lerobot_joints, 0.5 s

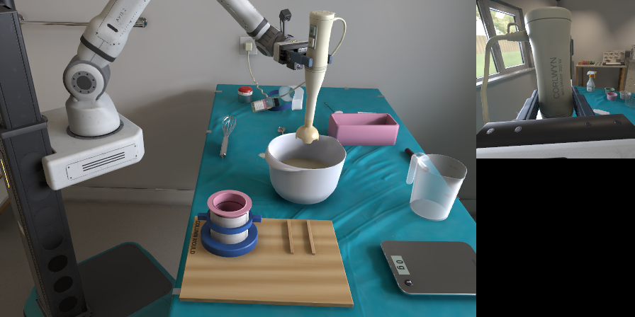R joints 32 30 105 -106 77 -43, 457 -495 393, -21 -98 2, -98 21 0, 52. Torso joints 490. Base. Camera -373 -1160 701, 57 66 -49, 76 -65 2
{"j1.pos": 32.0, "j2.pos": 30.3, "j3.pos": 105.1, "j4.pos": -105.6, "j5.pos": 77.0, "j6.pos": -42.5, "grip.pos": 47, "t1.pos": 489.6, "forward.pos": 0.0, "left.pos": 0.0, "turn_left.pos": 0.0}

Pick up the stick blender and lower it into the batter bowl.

{"j1.pos": 32.0, "j2.pos": 31.5, "j3.pos": 105.4, "j4.pos": -105.9, "j5.pos": 77.5, "j6.pos": -41.1, "grip.pos": 38, "t1.pos": 489.8, "forward.pos": 0.1, "left.pos": 0.0, "turn_left.pos": 0.0}
